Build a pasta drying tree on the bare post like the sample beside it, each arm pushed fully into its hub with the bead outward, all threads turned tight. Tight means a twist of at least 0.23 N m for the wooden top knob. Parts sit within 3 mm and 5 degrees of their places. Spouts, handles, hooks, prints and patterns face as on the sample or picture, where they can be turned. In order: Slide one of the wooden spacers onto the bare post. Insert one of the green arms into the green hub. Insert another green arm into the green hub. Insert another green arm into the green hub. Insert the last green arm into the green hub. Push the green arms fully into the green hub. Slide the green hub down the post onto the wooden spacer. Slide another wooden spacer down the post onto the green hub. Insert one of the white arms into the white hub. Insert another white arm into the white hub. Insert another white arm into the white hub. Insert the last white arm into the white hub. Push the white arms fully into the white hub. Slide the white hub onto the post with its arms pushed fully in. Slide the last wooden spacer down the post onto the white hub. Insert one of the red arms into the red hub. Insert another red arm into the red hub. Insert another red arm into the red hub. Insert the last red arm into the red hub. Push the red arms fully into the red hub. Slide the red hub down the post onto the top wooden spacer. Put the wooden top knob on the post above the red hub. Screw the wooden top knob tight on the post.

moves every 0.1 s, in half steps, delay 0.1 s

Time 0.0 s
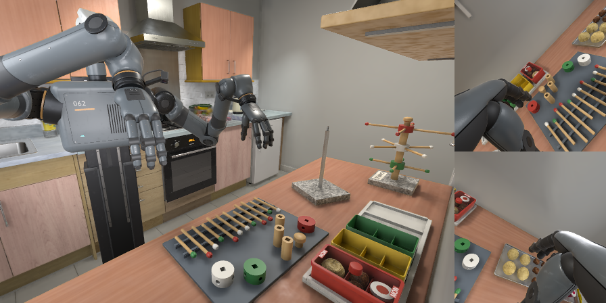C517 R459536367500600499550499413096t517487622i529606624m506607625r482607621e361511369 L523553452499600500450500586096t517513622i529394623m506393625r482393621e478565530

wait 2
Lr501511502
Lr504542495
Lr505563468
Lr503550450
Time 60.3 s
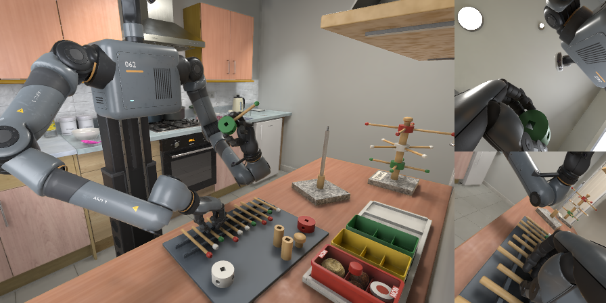C517 R488607403515598513573481565010t517534622i525561624m506561624r487540566e384535368 L501536435440454434488586451046t517487624i526425624m506425624r486457556e482558521

R500508500t501511497i500494499m500494498r500500498
R500508500t500499501i500501501m500501500r500500501
R500508500r500500501
R500508500t499492502 Lt504456486i499520495
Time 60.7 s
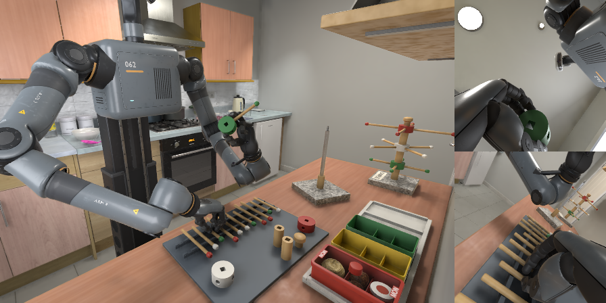C517 R488608403515598513573480565006t517537622i525560624m506559623r487540566e385535368 L501536435440454434488586451046t517487624i526425624m506425624r486457556e482558521

R500508500
R500506500
R498506501
R498506501
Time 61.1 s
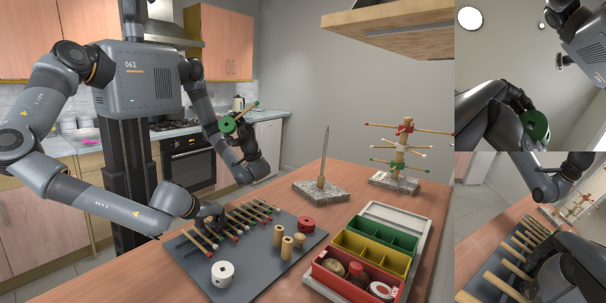C517 R488610403515598513573481565014t517531624i525562625m506561624r487540567e385536369 L501536435440454434488586451046t516487623i526425624m506425624r486457556e482558521

R500504500t500501500
R500506500
R500508500
R500500500
Rt500499500
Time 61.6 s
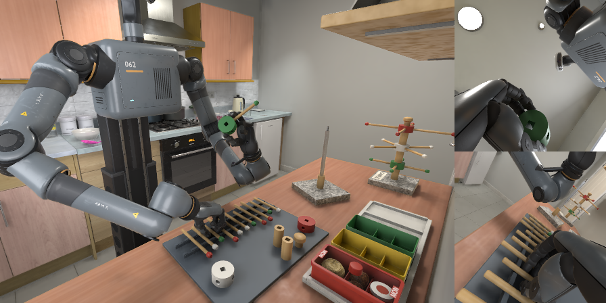C517 R488611403515598513573481565012t517533623i525562625m506562624r487540567e385537369 L500536435440454434488586450046t516487623i526425624m506425624r486457556e482558521

hold
hold
hold
hold
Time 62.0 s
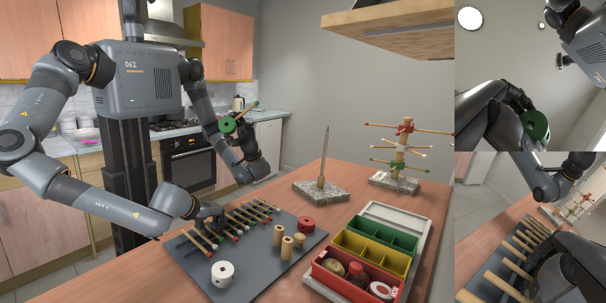C517 R488611403515598513573481565013t517532623i525562625m506562624r487540567e385537369 L501536435440454434488586450046t516487623i526425624m506425624r486457556e482558521

R499498502
Rt500499501
R499498502
Lt506456487
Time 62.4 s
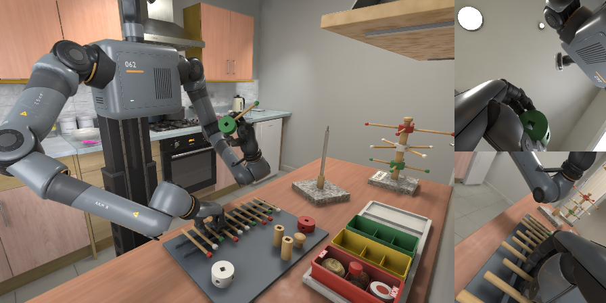C517 R488610403515598513573481565014t517531624i525562625m506562624r487540567e385536369 L501536435440454434488586451046t516487623i526425624m506425624r486457556e482558521

Rt500501500
hold
Rt500505500i500497500m500498501
Rt500507500i499494500m500496501
Rt500507500m500495500
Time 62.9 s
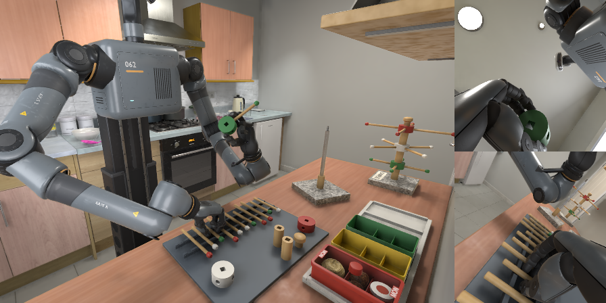C517 R488610403515598513573481565008t517535624i525559625m506560625r487540567e385536369 L501536435440454434488586451046t516487624i526425624m506425624r486457556e482558521

Rt500502499i499494499m500494499
Rt501510497m500496498
Rt503525489i499488495m500490494r500500498
Rt506539481i499482492m500484491r500500497
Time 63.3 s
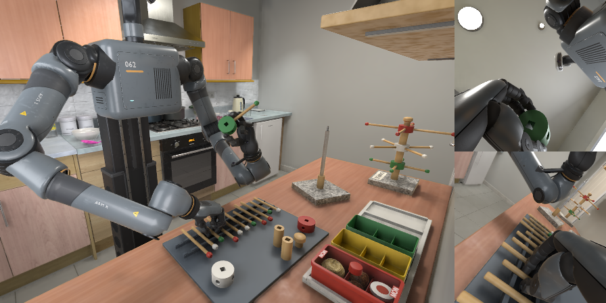C517 R488610403515598513573481565004t516536624i524557625m506557625r487540566e385536369 L501536435440454434488586450046t516487624i526425624m506425624r486457556e482558521

Rt507541477i498480490m500482490
Rt507540478i498479490r500500497
Rr500500497
Rr500500497
Rr500500497
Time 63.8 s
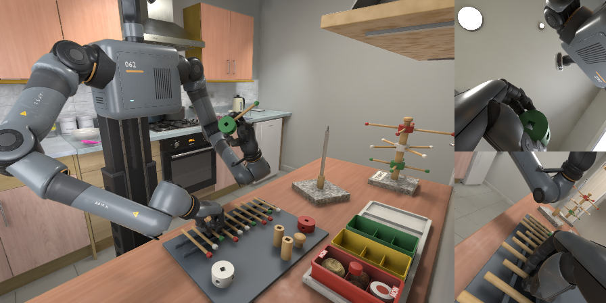C517 R488610403515598513573481565003t516538624i524557625m506557624r487541561e385536369 L501536435440454434488586450046t516487624i526425624m506425624r486457556e482558521

hold
R500498500r500501497
R500494500
R500486500
R500476500r500501499
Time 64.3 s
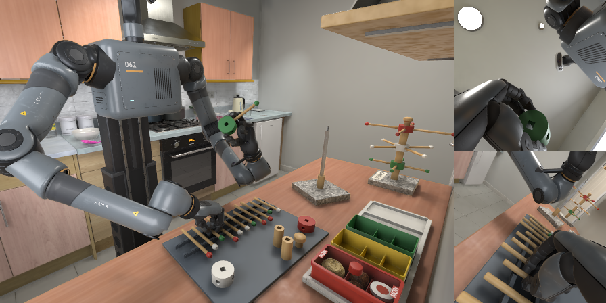C517 R488610403515598513573480565003t516538623i524557625m506557624r487541558e385536369 L501536435440454434488586451046t516487624i526425624m506425624r486457556e482558521

R502464499504500501500
R504448499516500499500 Lt507456487
R510436497526500497500
R516426499532500497500
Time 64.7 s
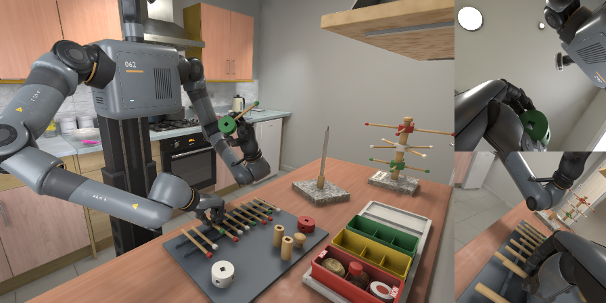C517 R489602404515597518573477564003t516538623i524557625m506557624r487542557e384534367 L501536435440454434488586450046t517487624i526425624m506425624r486457556e482558521

R525416501535502498500
R535412505533502499500
R540412507530502497500
R543412511529502498500
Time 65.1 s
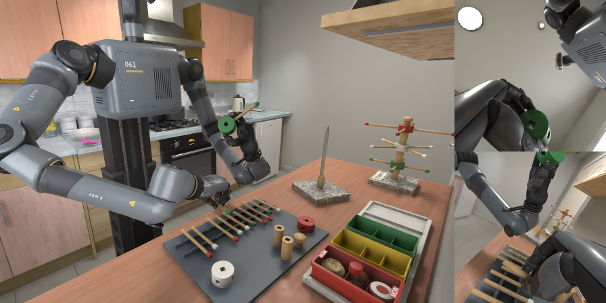C517 R495582405517589543573460555003t516538623i524557625m506557624r487542557e386533367 L500536435440454434488586451046t518487624i526424624m506425624r486457556e482558521

R544414514529502500500
R546416516529504500500
R547418520529504500500 Lt504457487
R549420525529504500500
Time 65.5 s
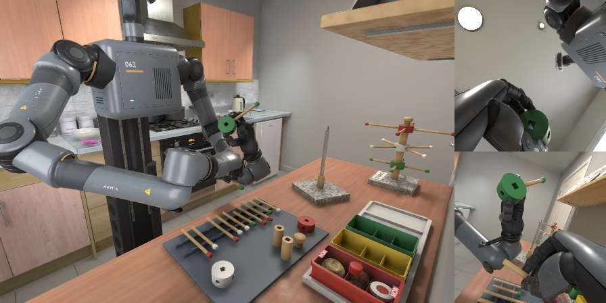C517 R503565408518579558574450545003t516538623i524557625m506557624r487542557e392533366 L501536435440454434488586450046t518487624i526424624m506425624r486457556e482558521

R546426530529504500500
R534442538529504500500
R522458541529506500500
R509478533521504500500
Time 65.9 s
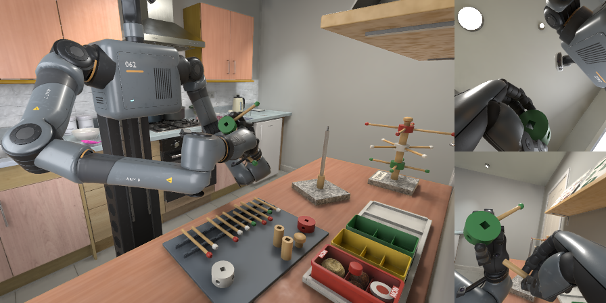C517 R513549415519565574575442531003t516538623i524557625m506557624r487542557e400534368 L501536435440454434488586451046t518487624i526424624m506425624r486457556e482558521

R502492520512502499500t509539478r500501499e499520517
R496498509e495514512
hold
Lt503457487i499520496
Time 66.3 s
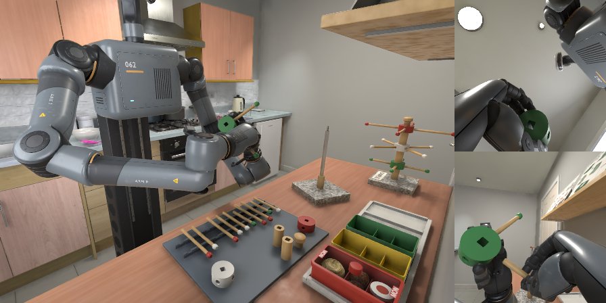C517 R514546420521556580576439523003t516538623i524557625m506557624r486543556e400538372 L501536435440454434488586450046t518487624i526424624m506425624r486457556e482558521

hold
R501500502501500502500
R499502502503500503500
R495504504505498503500
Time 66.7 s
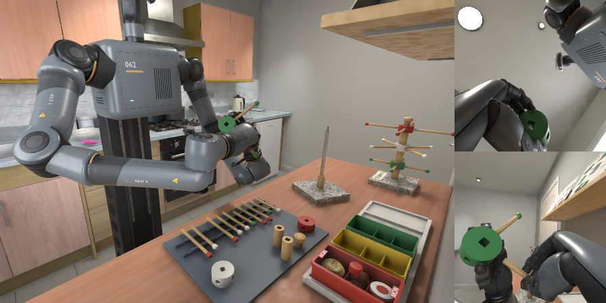C517 R514546420520556580576439523003t517538623i524557625m506557624r486543556e400538372 L501536435440454434488586451046t516487624i526424625m506424624r486457556e482558521

R492504507507498504500
R490502509507498504500
R492500509
R495500506
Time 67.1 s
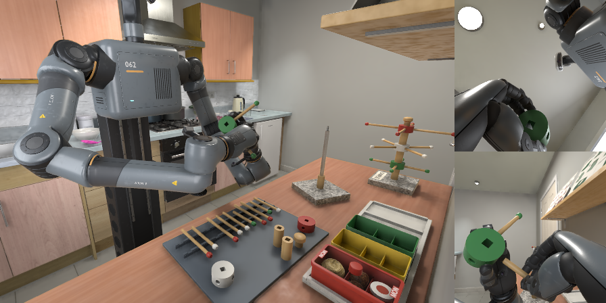C517 R512546422518553583577440521003t517538623i524557625m506557624r486543556e399539373 L501536435440454434488586451046t516487624i526424625m506424624r486457556e482558521

hold
hold
hold
R500496500500498500500
R498494501i498478489
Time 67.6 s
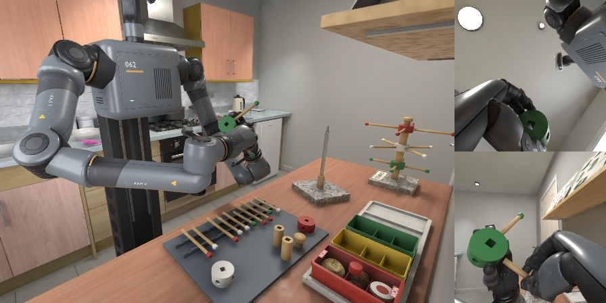C517 R512546422518553583577440521003t517538623i524557625m506557624r486543556e399539373 L501536435440454434488586451046t516487624i526424625m506424624r486457556e482558521

R497494503499498498500
R497494503501498498500
R495492506
R493492506
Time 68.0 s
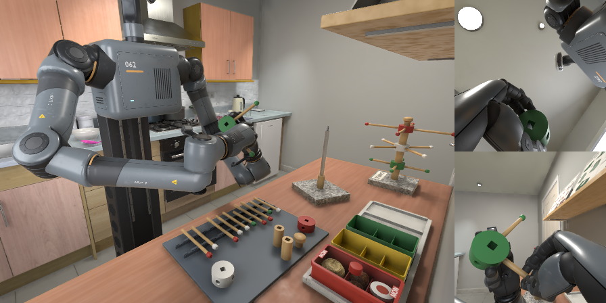C517 R511545423517552584576440522003t517538623i524557625m506557624r486543556e399539372 L501536435440454434488586450046t516487624i526424625m506424624r486457556e482558521

R493494506
R493494506
R493494506 Lt506458487i499521495m499521492
R495494506
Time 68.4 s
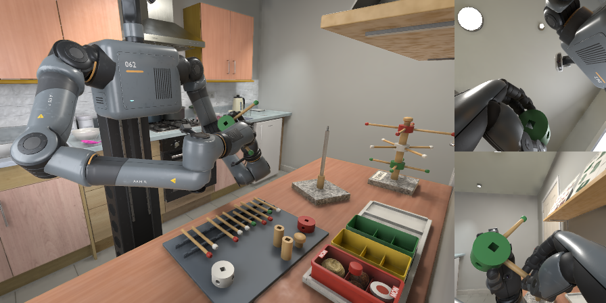C517 R510544423517552584577440522003t516538623i524557625m506557624r486543556e398539372 L500536435440454435488586450046t516486624i526423625m506424625r486457556e482558521

hold
hold
R495494506 Lt503458487i499523494
R492492509
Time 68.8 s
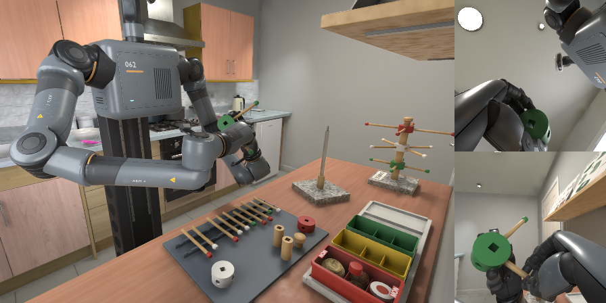C517 R510544424517552583577440522003t516538623i524557625m506557624r486543556e398539372 L500536435440454435488586450046t518486624i526423625m506424625r486457556e482558521

R490494507502504508500
R490498507504508515500
R489500505507508517500
R491498505506506513500
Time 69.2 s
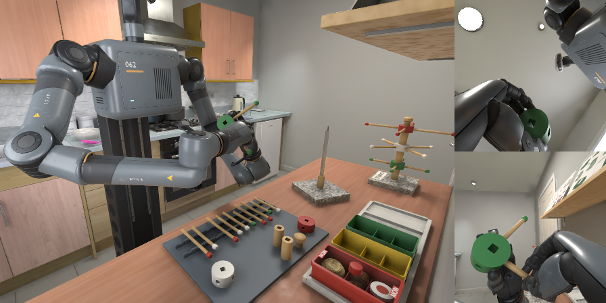C517 R509544424517552583582445517003t515538623i524557625m506557625r486543556e395538370 L500536436440454435488586450046t518485624i526422625m506423625r486457556e482558521

R495494506502498499500
R502490508496490485500
R507488508493484477500 Lt502460487i499524494m499523492
R507486508493482475500
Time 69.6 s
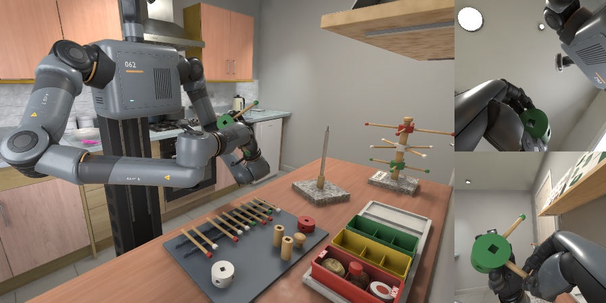C517 R509544424517552584581444518003t516538623i524557625m506557625r486543556e395538371 L500536435440454435488586450046t518485624i526422625m506423625r486457556e482558521

R505486509493484477500
R500488508495490483500
R495494506501498498500
R491498505505504511500
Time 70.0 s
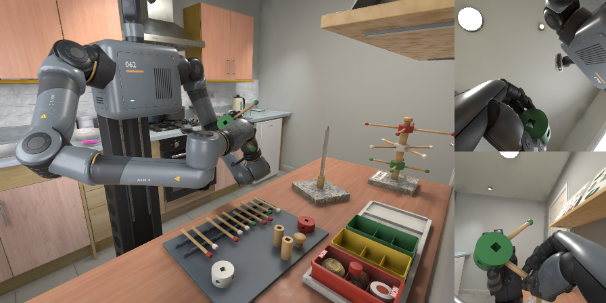C517 R511542424518554582569434528003t516538623i524557625m506557625r486543556e400539373 L500536436440454435488586450046t518485624i526422625m506423625r486457556e482558521

R487502504507510519500
R488502503508512521500
R493500504505504511500
R499498502499498498500
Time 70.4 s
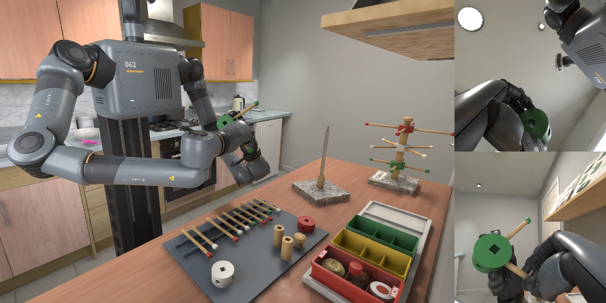C517 R509543424517552584579442520003t515538623i524556624m506558625r486543556e396538371 L500536435440454435488586450046t518485624i526422625m506423625r486457556e482558521

R504500501498496494500
R506502500499496496500
hold
hold
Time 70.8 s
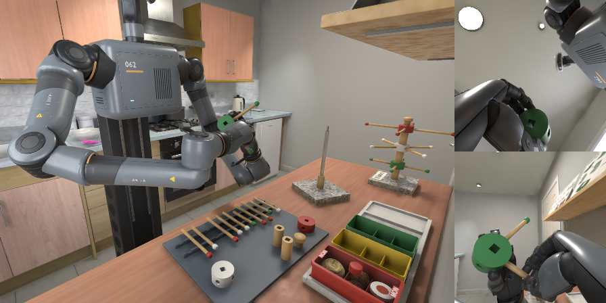C517 R510544424517552583577440523003t516538623i524557625m506557625r486543556e398539372 L500536435440454435488586450046t518485624i526422625m506423625r486457556e482558521

R498498501
Lt501459487i499523495
Rt510539478i498478489
R498500499501504504500
R495502497500508506500
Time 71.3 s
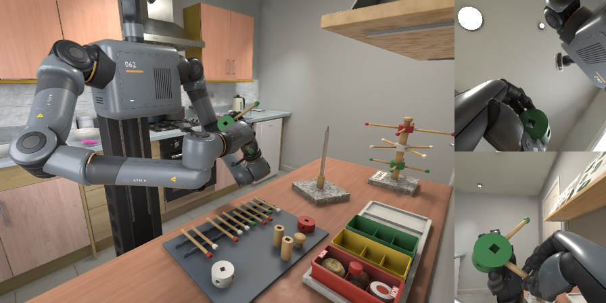C517 R510544424517552583577440522003t516538624i524556625m506557625r486543556e397538372 L500536435440454435488586451046t516485624i526422625m506423625r486457556e482558521

R493502498498510509500
R493500498498508509500
R496500499500506506500
R498500501
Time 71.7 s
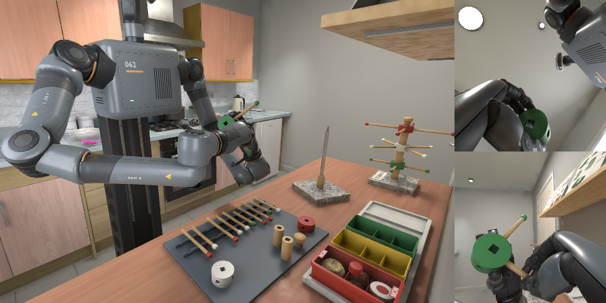C517 R509544423519554582581444518003t517538624i524557625m506557625r486543556e395537370 L500536435440454435488586451046t516485624i526422625m506423625r486457556e482558521

hold
hold
Rt507531486i499483493m500486493
Rt502511497i499494498m500495498
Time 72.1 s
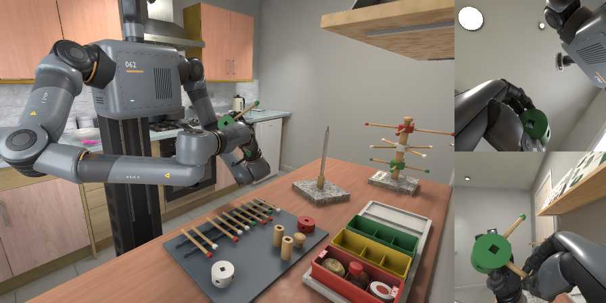C517 R509544423519554582582445517003t517538624i524557625m506557625r486543556e394537370 L500536435440454435488586450046t516485623i526422625m506423625r486457556e482558521

R500500500t500499500i500501500m500501500 Lt504460488i499523495
Rt500499500i500501500
Rt500499500i500502500m500502500
Rt500499500i500502500m500502500
Rt501494499i500505499m500505499r500499502
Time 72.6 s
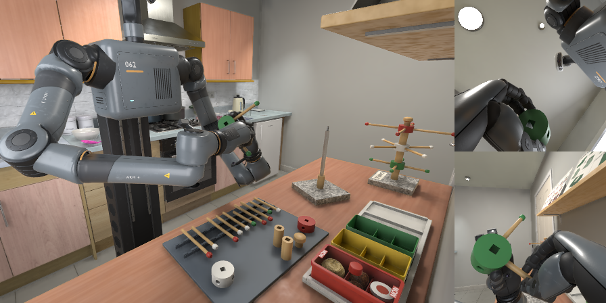C517 R509544423519554582582445517008t516535624i525560625m506560625r486543556e394537370 L501536435440454434488586451046t516486624i526423625m506423625r486457556e482558521

Rt501491499i501508499m500508499r500498506 Lt504464490i499519496m499520493
Rt500493500i501506500m500506500r500497506 Li499519496m499520493
Rt500497500i500502500m500502500r500498506 Li499520496m499520493
Rr500499505 Lt505462490i499520496m499520493
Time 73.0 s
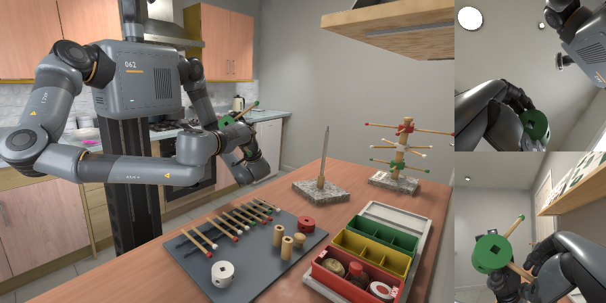C517 R509544423519554582582445517022t517528623i525566624m506567624r487541561e394537370 L501536435440454434488586451046t515486624i526423625m506423624r486457556e482558521

Rm500499500
Lt505461489i499520496m499521493
R498496494r500500501e499502502 Lt505460488i499521496
R497492488e498500501 Lt505459487i499521495
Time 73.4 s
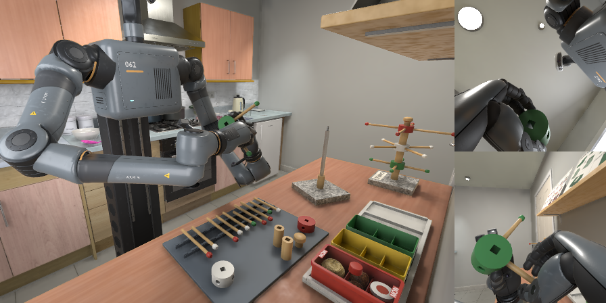C517 R509544423519554582582445517022t517527623i525566624m506566624r487540566e394537370 L501536435440454434488586451046t516486624i526423625m506424624r486457556e482558521

R494486479 Lt505458487i499522495m499522492
R491482469498500501500 Li499522495
R488482460490500501500 L500500500499498496500
R485492454482500503500 L500498500498494492500
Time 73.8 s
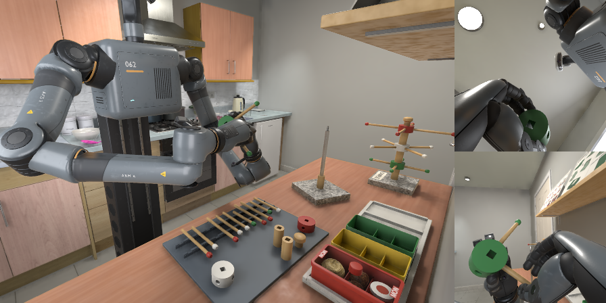C517 R508542419519555582582445517022t517527623i525566624m506566624r487540566e393536369 L501536435440454434488586450046t516486624i526423625m506424624r486457556e482558521

R486520460474498503500 L500498500497488484500
R488552472470498503500 L499500502496482478500
R493574490468496503500 L501500504495480474500
R499588502470496503500 L501498504494480473500
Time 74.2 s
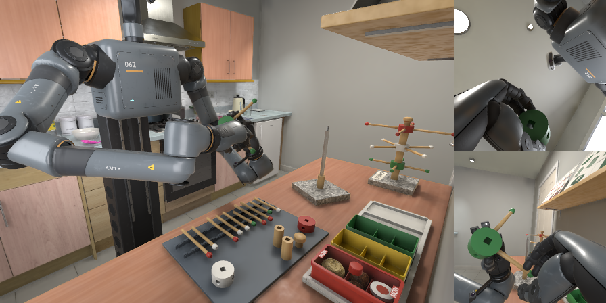C517 R505549410517571569583452529022t517527623i525566624m506566624r487540566e391529363 L501537435442460429505585448046t516486624i526423625m506424624r486457556e484557522

R504592515471494500500 L501498502492480471500
R509592523473494500500 L502500501492480471500
R512590526475494499500 L503500503494480471500
R513588530475496499500e528520519 L503500503492480471500
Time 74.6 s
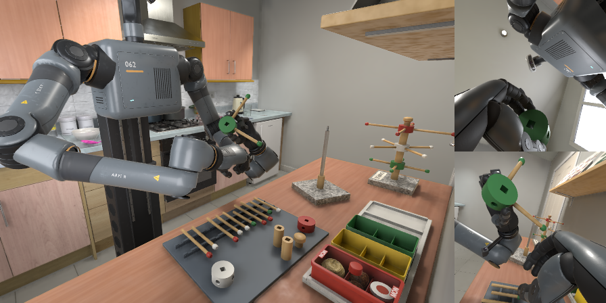C517 R506566412515582555582459540022t517527623i525566624m506566624r487540566e394530364 L501537435444467424527579446046t516486624i526423625m506424624r486457556e485556524

R514588533473494500500e531520520 L503498503492480471500
R516588535472494498500e537516519 L503498503492480471500
R518586534470494498500e540510517 L503498503492482473500t506458487i499522495m499522492
R516582535470492498500 L503498503492482473500
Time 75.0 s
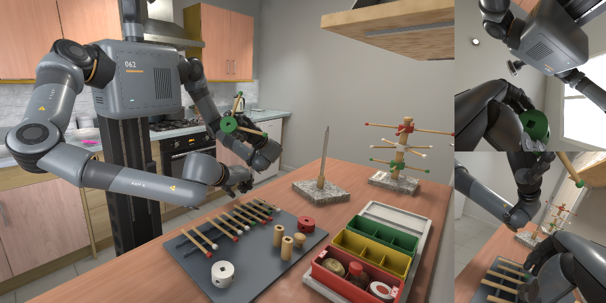C517 R509589419513592536579468552022t517527623i525566624m506566624r487540566e403535370 L502537436451475417554566448046t516486624i526423625m506424624r486457556e487554527

R513572530470492496500 L502498501492482471500
R510560520470492496500 L504498501492482471500
R505540511479494498500 L504496501490482472500
R502522506487496498500 L503496503490480472500
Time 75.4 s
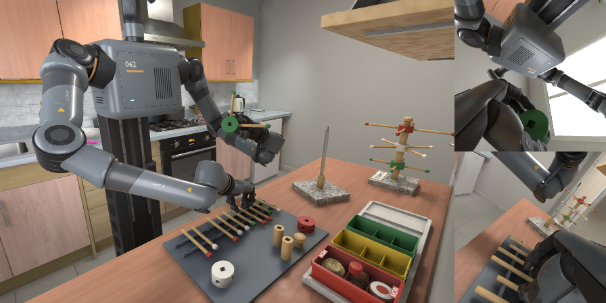C517 R512602424514597518575478562022t517527623i525566624m506566624r487540566e410535372 L503537436457479412571551452046t517486624i526423625m506424624r486457556e488553530

R499508502493498498500 L502496501490480472500
L502496501490482472500
L502496501490482472500
L502496501490482472500
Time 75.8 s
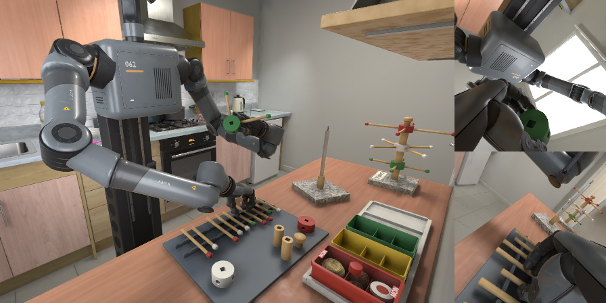C517 R512605424515598512574481565022t517527623i525566624m506566624r487540566e411534372 L504536436466480408588528461046t517486624i526423625m506424624r486457556e486552534

L504496501490482472500
L504496501488482472500
L502496501488482472500
L501496502488482472500
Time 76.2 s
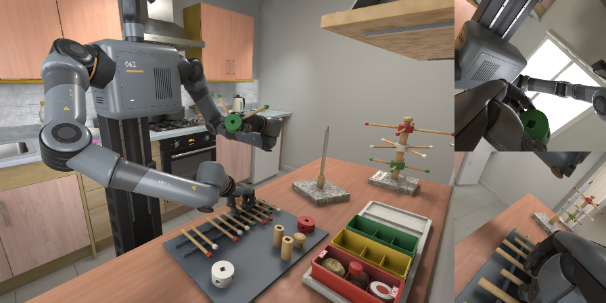C517 R512605424515598512574481565022t517527623i525566624m506566624r487540566e411534372 L505535436474478406596505473046t517486624i526423625m506424624r486457556e484552538

L500498500488482472500
L500498500488480472500
L500498500488482474500
L500500500489484476500
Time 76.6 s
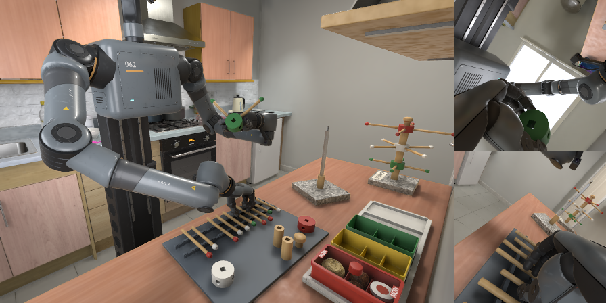C517 R512605424515598512574481565022t517527623i525566624m506566624r487540566e411534372 L506535436483474405598483487046t517486624i526423625m506424624r486457556e479552541

L500500500491488484500
L500500500495492489500
L498500501
hold
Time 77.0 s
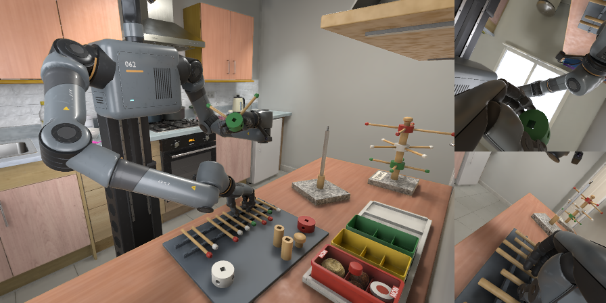C517 R512605424515598512574481565022t517527623i525566624m506566624r487540566e411534372 L506535436487471405596472496046t517486624i526423625m506424624r486457556e477552542

hold
hold
R500502500t500504500i500496500m500496500 L500500500
R500506500
R499508502500498500500t499500500i500501500m500499500
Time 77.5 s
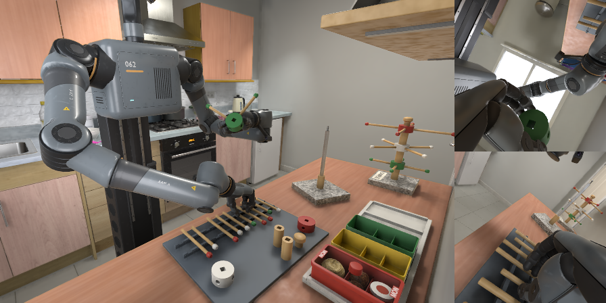C517 R512606424514598513574481565017t517530623i525563624m506563624r487540566e411535373 L506535436487471405596471496046t517486624i526423625m506424624r486457556e476552542

R499508502t501509498i500497499m500496499r500500499
R500508500500498500500t500501500i500499500m500499500r500500501
R499508498t501506499i500497500m500497499r500501500
R500508500t501513495i499493498m500493497r500500498
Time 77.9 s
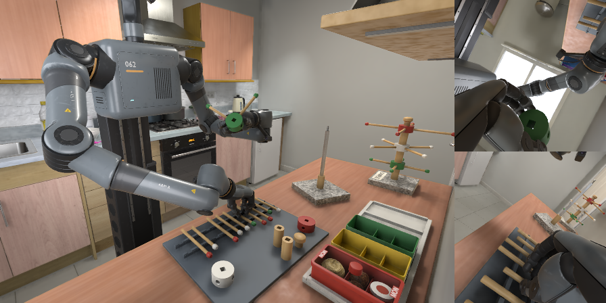C517 R512608424514598513573481566011t517534623i525562624m506561624r487540567e411536374 L506535436487471405596471496046t517486624i526423625m506424624r486457556e476552542

R500508500t500499500i500501500m500499500r500501500
R500508500t499494502i500502501m500503502r500500501
R498508501t499489503
R500508500t499493502
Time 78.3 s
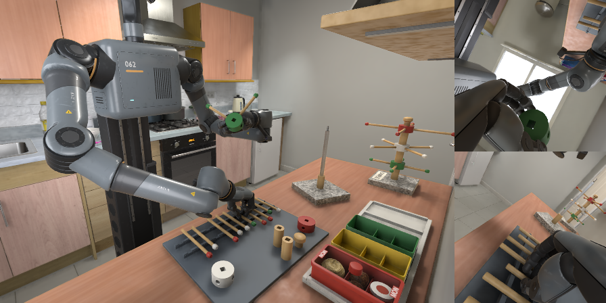C517 R512609424514598513573481566010t517535623i525561624m506560624r487541566e412537374 L506535436487471405596471496046t517486624i526423625m506424624r486457556e477552542

R500506500t500498501
R500506500t500501500
R500506500
R500506500
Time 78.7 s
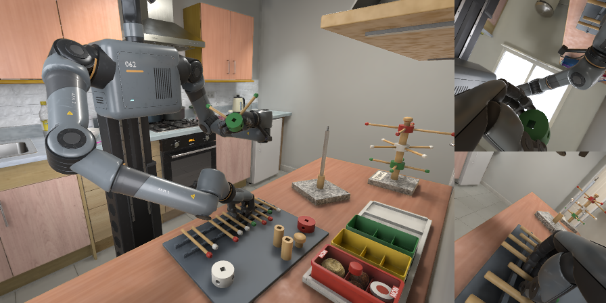C517 R512611425514598513573481566013t517532624i525562625m506562625r487540567e412538376 L506535436487471405596471496046t517486624i526423625m506424624r486457556e476552542

R498508501
R500500500
hold
hold
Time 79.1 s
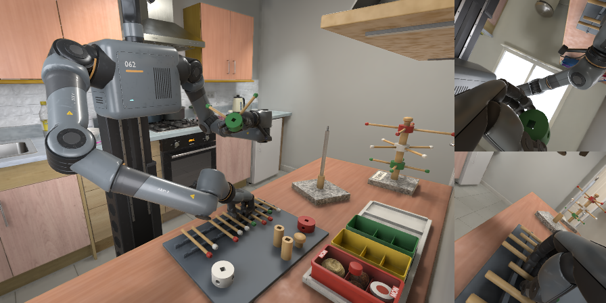C517 R512611425514598513573481566013t517533623i525562625m506562625r487540567e412538375 L506535436487471405596471496046t517486624i526423625m506424624r486457556e476552542

hold
hold
hold
R500498500
R500496500t500499501
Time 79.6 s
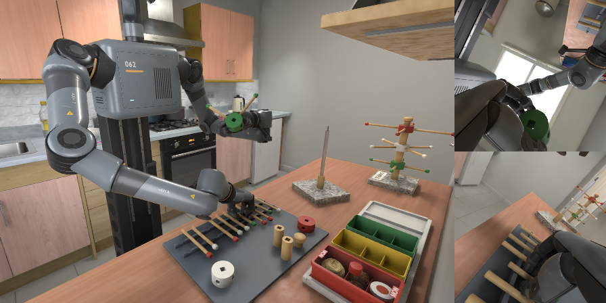C517 R512611425514598513573481566013t517532623i525562625m506562625r487540567e412538375 L506535436487471405596471496046t517486624i526423625m506424624r486457556e476552542

Rt500499500
hold
hold
Rt500505500i500495500m500494500
hold
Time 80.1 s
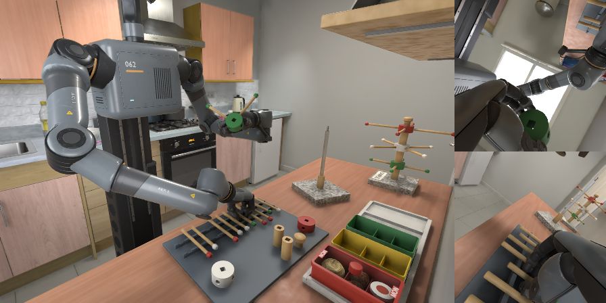C517 R512610425514598513573481566014t517532623i525562625m506562625r487540567e412537375 L506535436487471405596471496046t517486624i526423625m506424624r486457556e476552542

Ri500495500m500494499
Rt500501500i500498500m500498499
Rt502515495i499493497m500493496r500500499
Rt504530487i499486494m500486493r500500497
